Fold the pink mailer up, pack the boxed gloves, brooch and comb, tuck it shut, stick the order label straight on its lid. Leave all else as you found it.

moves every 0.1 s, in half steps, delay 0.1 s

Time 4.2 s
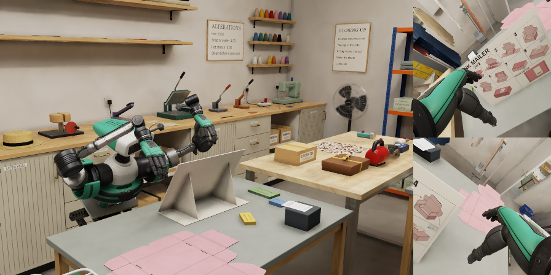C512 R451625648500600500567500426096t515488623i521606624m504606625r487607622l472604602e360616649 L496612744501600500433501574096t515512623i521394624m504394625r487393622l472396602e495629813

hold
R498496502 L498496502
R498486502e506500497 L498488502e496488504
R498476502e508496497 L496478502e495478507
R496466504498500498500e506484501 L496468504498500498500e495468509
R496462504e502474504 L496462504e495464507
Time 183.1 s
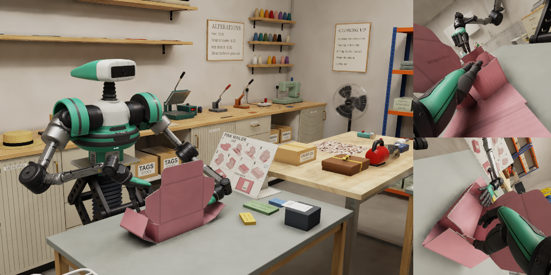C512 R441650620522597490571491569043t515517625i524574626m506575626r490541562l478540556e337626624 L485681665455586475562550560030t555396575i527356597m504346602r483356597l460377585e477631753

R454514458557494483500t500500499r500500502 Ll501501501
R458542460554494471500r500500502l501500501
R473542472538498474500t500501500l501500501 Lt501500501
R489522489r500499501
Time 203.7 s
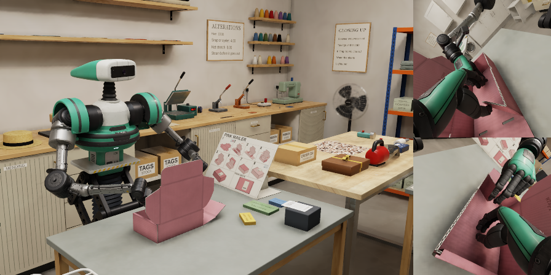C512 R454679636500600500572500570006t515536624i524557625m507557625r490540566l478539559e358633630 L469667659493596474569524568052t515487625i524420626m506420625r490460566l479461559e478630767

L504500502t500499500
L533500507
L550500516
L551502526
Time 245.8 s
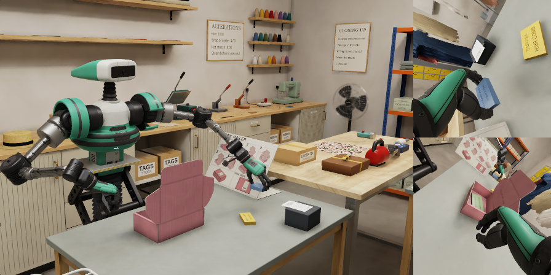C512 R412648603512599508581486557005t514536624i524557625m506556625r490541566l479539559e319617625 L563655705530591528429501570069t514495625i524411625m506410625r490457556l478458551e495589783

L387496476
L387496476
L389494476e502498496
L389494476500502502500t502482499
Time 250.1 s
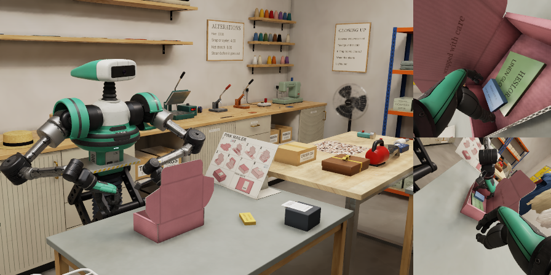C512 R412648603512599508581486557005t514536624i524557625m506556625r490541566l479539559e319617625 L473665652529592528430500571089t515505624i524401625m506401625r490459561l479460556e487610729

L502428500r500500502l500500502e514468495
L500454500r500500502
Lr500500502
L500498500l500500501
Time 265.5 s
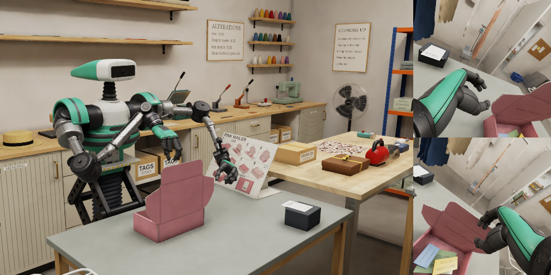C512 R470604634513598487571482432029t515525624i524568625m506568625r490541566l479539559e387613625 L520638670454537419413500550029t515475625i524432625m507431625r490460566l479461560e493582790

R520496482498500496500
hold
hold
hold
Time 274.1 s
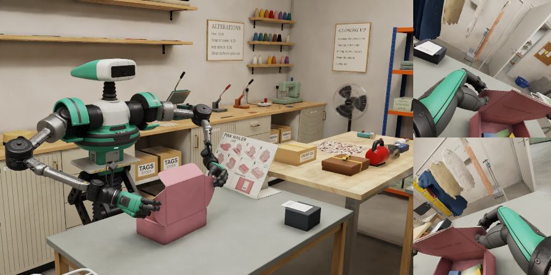C512 R457639595576537554558500418007t515535625i524558625m506556626r490540566l479539559e329598611 L509638659461537415409500542006t515464625i524444626m507443626r490460566l479461560e494586785

R502498500t500501500i500495500 L498500498t500495500m500502499
Rt501505498i500499499m500497498 Lt500493498i498505498m499504498r500500499l500500499
Rt502513495i499496498m499494496r500500498l500501498 Lt501484493i497509496m499507495r500500497l500500498
R500500502t503521492i498493497m499490494r500500497l501500497 Lt503476489i497512495m499511494l501500497
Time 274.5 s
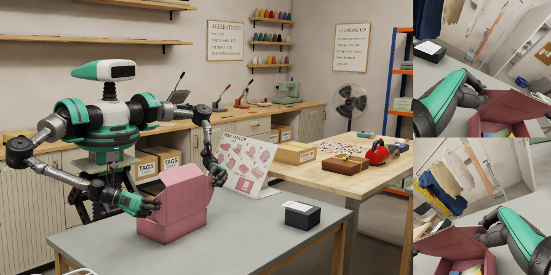C512 R457639596576537554558500418001t514537625i524552625m507553627r490540566l479539559e329596610 L508638658461537415409500542000t515462625i524448626m506446626r490460566l479461560e495586785

Rt503522491i498491496m499487493l501501497 Lt503475489i498510496m499508496r500500497
Rr500500497l501501497 Lr500500497l501500497
Rm497487493r500500497 Lt503476490i497508496r500500497
R498498500500502500500t503521491l500500498 L500498500500498498500r500500497l500500498
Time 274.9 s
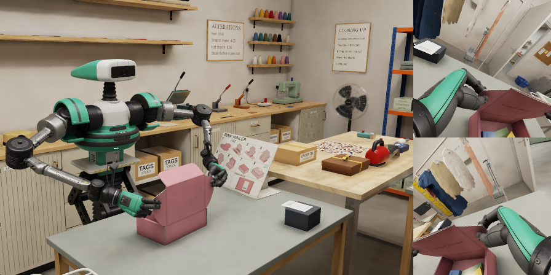C512 R458639596576537554558500418000t515540624i524552624m509553626r490540562l479540556e329597610 L508638658461537416409500542000t515463625i524451625m505449624r490460562l479461556e495586785

R494498505500506500500r500500497l500500498 L496498504500494498500i497508496r500500497l500500498
R489500509500510500500 L489500509498490500500
R486500517502514500500r499501497l500501498 L481500512498484500500r500499498l500499498
R484500526502522500500 L473500512500476500500
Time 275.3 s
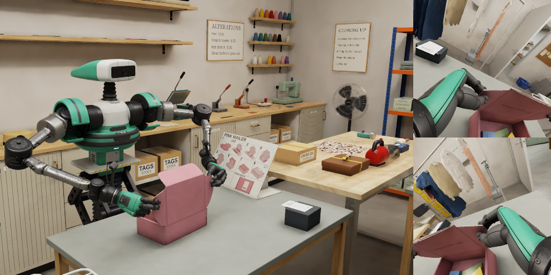C512 R457639597578537551555500416000t514540624i524552624m507553626r491540559l479540553e327597611 L507638659464537414408500539000t514463625i524451625m505448625r491460559l479461554e495585785

R483500536500536500500 L465500511500462498500
R486502545500548500500m498486492r500501499l500501499e473560537 L456500506500452498500i497508496r499499499l500499499
R495500551500556500500e497574536 L449500497502444500500
R503500552500558498500e523582534 L447500489502442500500
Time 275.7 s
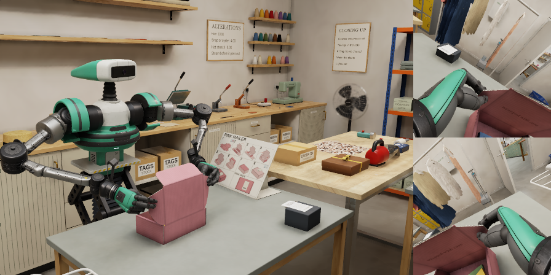C512 R453639601588538530533500405000t514540623i524552624m506554626r490541557l478541552e321605616 L502638662487536408401501514000t514462624i524451625m505448625r490459557l479460552e495586784

R508500545500552498500t505520492r500501499e543580530 L452502482500448498500t504475489m500506497r500499499l500499499e508574411
R511500537502546498500e553576529 L462502481500454498500e487604429
R513500535502544498500e565576532 L468502483500456500500t503476489i497511495m501504498r500498499e476606430
R517500535500546498500e580580543 L468502481500454500500e470592412
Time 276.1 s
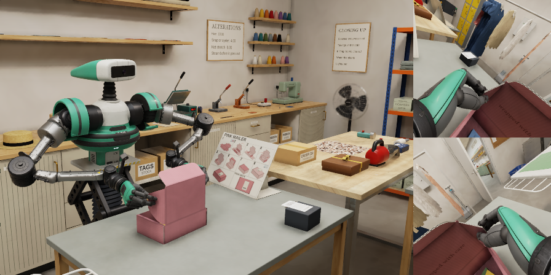C512 R453639608593537495495500400000t515540624i524553625m504552625r490542556l478542551e327620622 L496638660523537410403501476000t516462625i523449626m505450624r490458556l478458551e497598768

R521500532500548500500i497490496m501489494r500501500e591574548 L468502477500454500500e461584405
R518500526500538500500 L474502478500462500500e459572421
R514498521500526500500 L480502484498474500500e463556449
R507500515500512498500 L485504491498488500500t502475490m499503499e474536478
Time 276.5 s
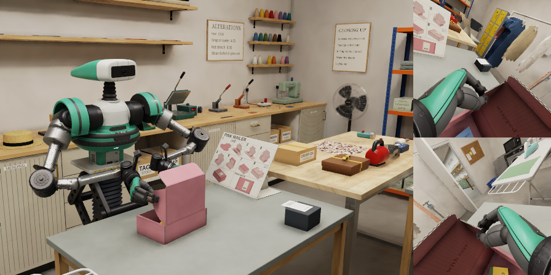C512 R455640612586538466463500407000t516539624i524553625m507552625r490543556l478542551e342633631 L492638658550537422416500446000t516462624i522449626m507450624r490457556l478458551e490615751

R499502514 L486508499e480524498
R490510519500498496500 L479516508498502498500e481528512
R482520526500498496500t501521491 L471524515e476536518
R478530528500498496500 L467532517496502498500e470540523
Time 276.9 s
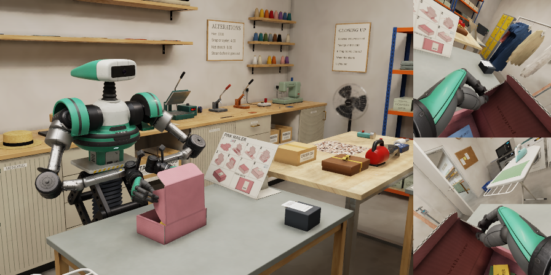C512 R454641614584536460457500410000t516539624i524553625m508552625r490543556l478542551e344636633 L490639658555536425419500441000t516462625i522449626m506449624r490457556l478458551e485622750

R478536526497498494500 L467538517496502498500e468538525
R478544526 L469544517496504498500e466536525
R482548524500496496500 L473548514496504498500t501476490e466536527
R488550519500496496500e478512524 L477548510496504498500e464534525
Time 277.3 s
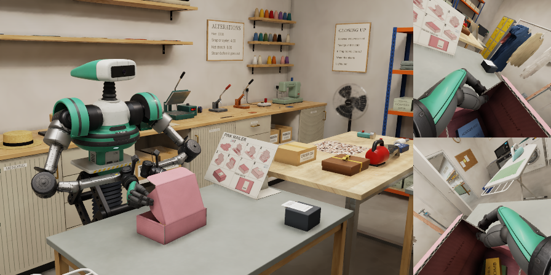C512 R448646619585532459457500410000t516539624i523553625m508553625r490543556l478542551e339637636 L484645663556532424419500441000t516462625i522448626m506449625r490457556l478458551e479629755

R491548515e479518534 L482546506498504498500e464530521
R495540512500498498500e485516532 L488536501498502498500e471522517
R499530510e490512525 L490528499t500476489e477518512
R503522506e494510521 L492518497e483512510
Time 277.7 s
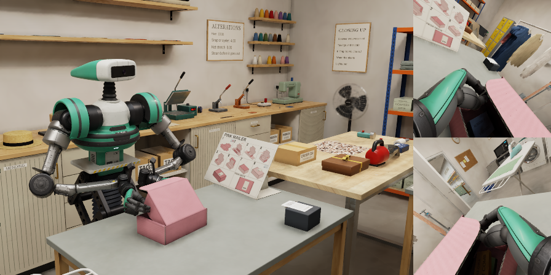C512 R445655622586529459457500410000t516539624i523553625m508553625r490543556l478542551e335639641 L481654666557529423419501441000t516462625i522448626m506449625r490457556l478458551e473635759

R503516506e495508516 L496512496500504500500e487510509
R504512504 L498508496
hold
hold
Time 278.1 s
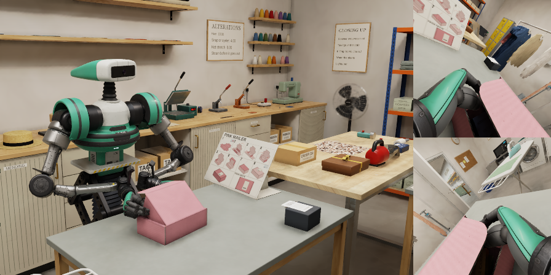C512 R444657622586529459457500410000t516539624i523553625m508553625r490543556l478542551e333641644 L480657666557528423419501441000t515462624i522448626m506449625r490457556l478458551e470637761

R506504503t501520492i498490496m497487493
Rt500510497i499495498m498494497
R506502503t499500500i499500500m499500500
R502502504502496500500t500499500i500501500m500501500
R498502504502492500500t500499500i500501500m500502500
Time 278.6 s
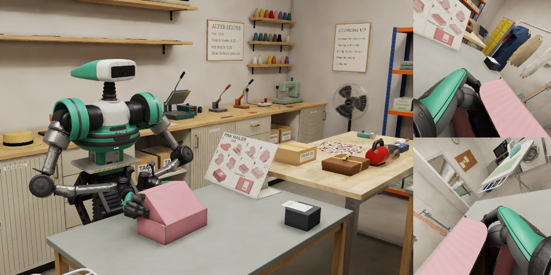C512 R444657622586529459457500410000t516538625i524554625m508553626r490543556l478542551e333641644 L480657666557528423419501441000t515462624i522448626m506449625r490457556l478458551e470637761

R487502509500488500500t500498499i500501499m500502499
R471502515500484500500t500497499i499502499m500503499
R455500518500476500500t499491500i500508499m500511499r500500503l500500502e429464488
R445500513500468500500t499486500i500514499m500517499r500500504l500499503e407446490
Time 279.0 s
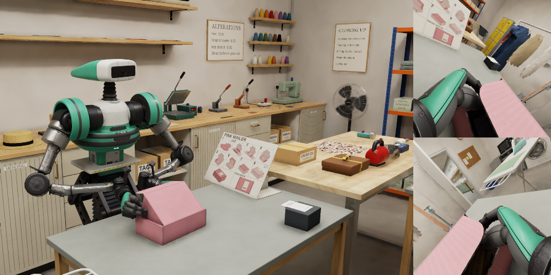C512 R441658624589529466464500407006t516536624i524559625m509557625r490543556l478542551e328638642 L480657666556528422419501441000t515462624i522449626m506449625r490457556l478458551e470637761

R444498499500460500500t499483501i500519500m498521499r500496505l501497504e396434499 Lt500476489i499511495
R448496483500456500500t499482500i500517500m498517500r500498505l501498505e392436528
R451492464500450504500t500487500i500511501m498511501r500500503l500500503e399432535
R454478438499438514500m499504501r500501503l500500503e420392479 L498500498500500500500i497509496
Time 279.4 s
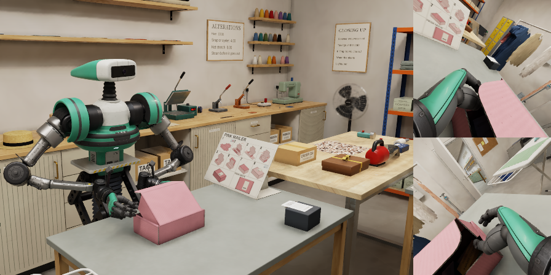C512 R431657625595529491490500400046t515518625i524579625m507579624r490540562l479539556e307626643 L480657665556528422419500442000t515462624i524449626m506449625r490457556l478458551e470637761

R473460424496434522500r500500502e461366421
R512450437496456520500t500499500e511386401 L500500498
R542450454494482519500r500499501l500500501e540426414
R551454463492494519500e544458436
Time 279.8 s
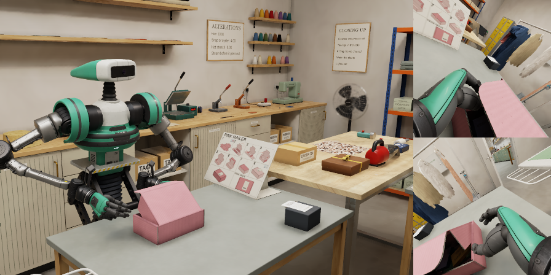C512 R426651614587541528530500405058t515510624i524584626m506583625r490541565l479539559e299603632 L479657665556528422419500442000t515462624i524449626m506449625r490457556l478458551e469637761

R551456469490496521500e542482454
R550458473488498523500e541502466
R553458487481496532500e550522471
R556458515470490547500
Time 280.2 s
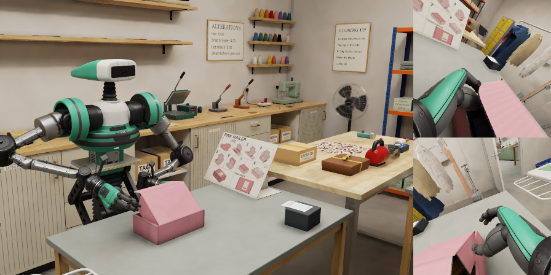C512 R436642607579555527533498406058t515510624i524584626m506583625r490540566l478539559e308598622 L479657665556528422419500442000t515462624i524449626m506449625r490457556l478458551e469637761

R558460547457486560500
R556464567448484569500
R553468575448484569500
R551470580452482567500e685520479
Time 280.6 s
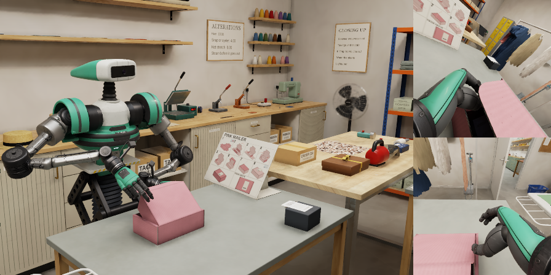C512 R446636614549586513544489411058t515510624i524584626m506583625r490540566l478539559e328610615 L479657665556528422419500442000t515462624i524449626m506449625r490457556l478458551e469637761

R548476582461478558500e670492491
R542484587480472544500e633488504 Lm500503499
R536496585499470530500e594496514
R529504580512470521500
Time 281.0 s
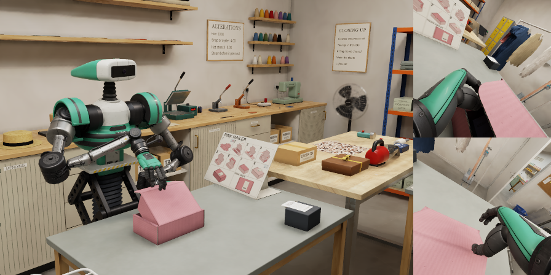C512 R455632631510599493563488423058t515510624i524584626m506583625r490540566l478539559e362611614 L479657665556528422419500442000t515462624i524449626m506449625r490457556l478458551e469637761

R522516564513474515500
R514530543511484509500
R508532521506492503500
R503518508
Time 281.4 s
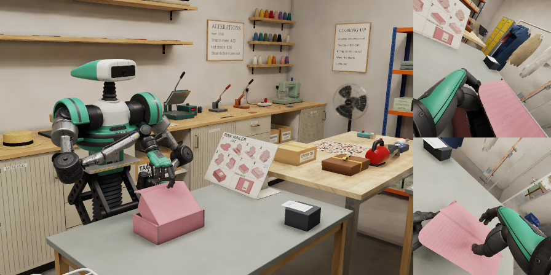C512 R459635645498600501576502435058t515510624i524584626m506583625r490540566l478539559e372613617 L479657665556528422419500442000t515462624i524449626m506449625r490457556l478458551e469637761

hold
R500500500500500500500
hold
R498502500500502500500 Lt499486495i499505498m500502499
R494506501502508502500 Lt500499500i500501500m500501500
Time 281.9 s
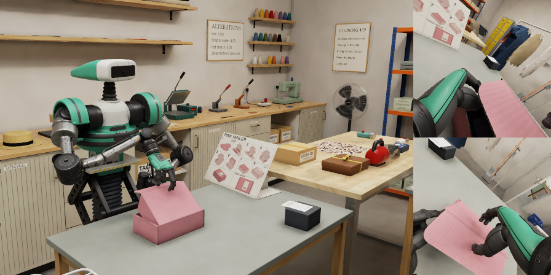C512 R459638646497600502577503436058t515510624i524584626m506583625r490540566l478539559e372614617 L479657665556528422419500442000t515462624i524449626m506449625r490457556l478458551e469637761

R490508503502512502500 L500500498500506500500t500501500i500499501m500499500
R488510505502514502500 L497500494502516502500t500501500i500498501m500498500e502496526
R488510505502512502500 L497498494502520502500t500501500i500497501m500497500e501496534
L496498500500516500500t500502500i500496501m500497500
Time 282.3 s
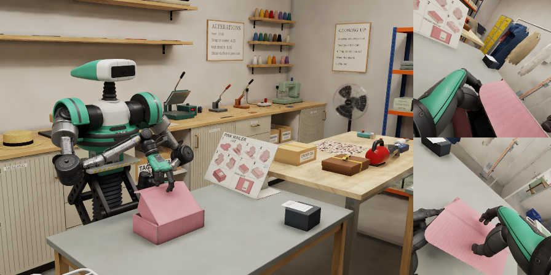C512 R458639646497600503572505431058t515510624i524584626m506583625r490540566l478539559e372615618 L479657665552529420416500446002t515464625i524447626m507447625r490457556l478458551e470637763

L495498509500510500500t500507500i500490499m500492500r500501502l500501501
L490498521500510500500t500512500i499488497m500487500r500502506l501502505
L483498534500518500500i499486498m500488500r500501504l500501504
L478500548500528500500t500504500i500492500r500503504l500501502
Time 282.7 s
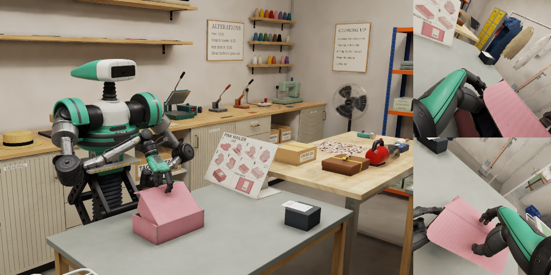C512 R457640647496600504570506429058t515510624i524584626m506583625r490540566l478539559e372615619 L478657666544530415411500454017t515471625i524439626m507438625r490458558l478459553e471635769

L490500561498540500500r500502504l501502503
L512496569498552500500i500501500
L538488567504562502500
L563472553514568501500r500499501l500500501
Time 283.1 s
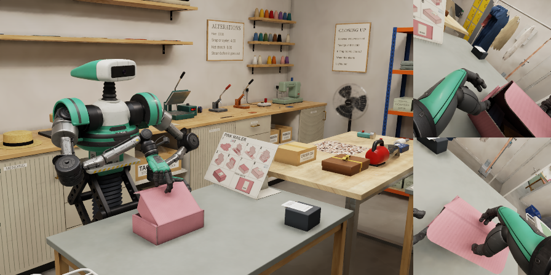C512 R457640647496600504570506429058t515510624i524584626m506583625r490540566l478539559e372615618 L475656678519529406402500480029t515475625i524431626m507431625r490461564l479462557e478621788

L570462536518564500500r500499501
L544474520514540501500r500499501l500499501
L515490509r500500501
Lr500500501l500499501
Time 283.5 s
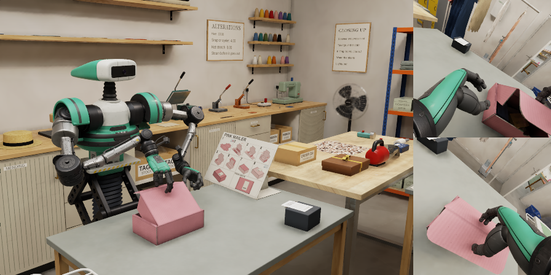C512 R457640647496600504570506429058t515510624i524584626m506583625r490540566l478539559e372615618 L484651686481538410402500520028t515475625i523432625m507431625r490460565l479462558e483590804

Rt500500501
hold
L502500500500500498500t500498500i500501500m500501500
L511498489501516488500t500492500i500506500m500507500
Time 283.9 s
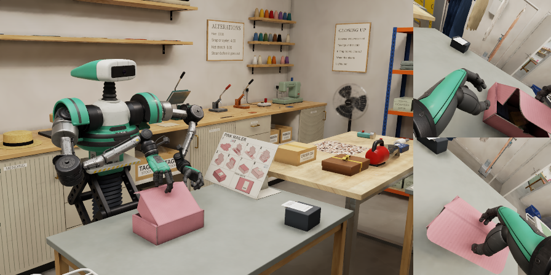C512 R457640647496600504570506429058t515510625i524584626m506583625r490540566l478539559e372615618 L484651686480539410402500521028t515475625i523432625m507431625r490460566l479461559e482589804

L522494474501536472500t500491500i500511500m500512500
L529492465503548462500t500494498i500502499m499502499r500500499
Rt499500499 L529494465502550460500t500499500i500501500m500501500r499500500
L527494467503546464500t500498500i500502500m500501500r499500500
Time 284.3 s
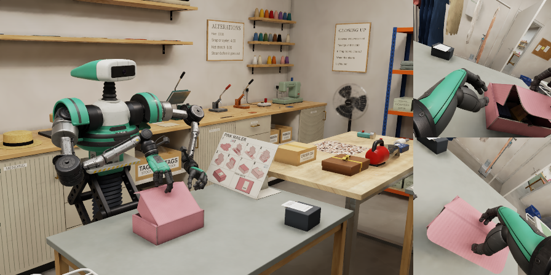C512 R457640647496600504570506429058t515510625i524584626m506583625r490540566l478539559e372615618 L488651681467546417413519545013t515466624i523438625m506439625r490460566l479461559e483590803

L522496474503540470500t500492498i500506499m500506499r500500499l500500499
L518496478504536474500t501483494i499509497m499509496r501500497l501500497
L518496478502534474500t500501500i500501500m499500500r501500500l501500501
L520496474501536472500t500499500i500500501m500501500r500499500l500500501e527492463
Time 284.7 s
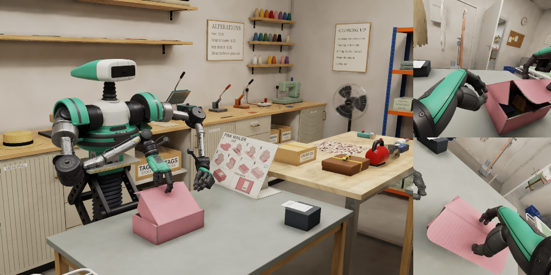C512 R457640647496600504570506429058t515510624i524584626m506583625r490540566l478539559e372615618 L492650676457556429435535567000t516456621i523445623m506445623r490460564l479461558e486592799

L518496474503538472500t499508503i501497502m501497502r500500502l500500502
L522496472505542467500t500501500i500499500m501500500
L523496468505548461500t501492497i499505498m500504498r500500498l500500498
Rt500501500 L525494466504552459500t500498500i500502500m500501500r499500500l500500499
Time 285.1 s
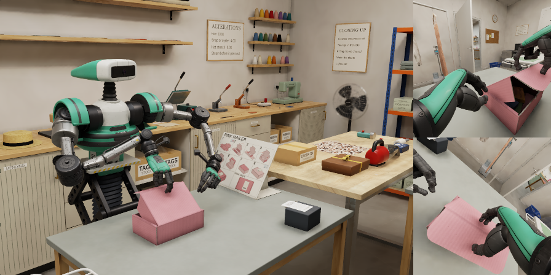C512 R457640647496600504570505429058t515510624i524584626m506583625r490540566l478539559e372615618 L497650671453567443466545582003t515461623i523443625m507443624r490460566l479461560e491591790

L525494466504552457500t500495498i500504499m499502499r500500498l500500498
L525494464504552457500t501491497i499505498m499504499r500500497l501500497
L525494464504552457500t499506502i500498501m500498502r500500501l500500501
Rt501501500 L525494464504552457500l500500502
